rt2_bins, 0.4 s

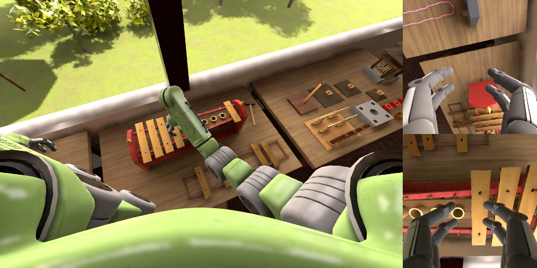R 467 117 247, 1 1 -100, -38 93 0, 51, tips 18 -34 146, 18 33 146, -18 33 146, -18 -33 146. L 260 601 386, 0 0 -100, 99 15 0, 64, tips 18 40 147, 18 -39 146, -18 -39 146, -18 40 146. Base. Head 0 63. Camera 97 5 924, 45 0 -89, 0 -100 0

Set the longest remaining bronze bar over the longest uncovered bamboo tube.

0 94 60 117 128 128 128 127 128 128 128 128 128 128 128 128 128 128 128 128 128 127 128 128 128 128 125 128 128 128 128 128 128 128 128 128 128 128 128 128 128 128 128 128
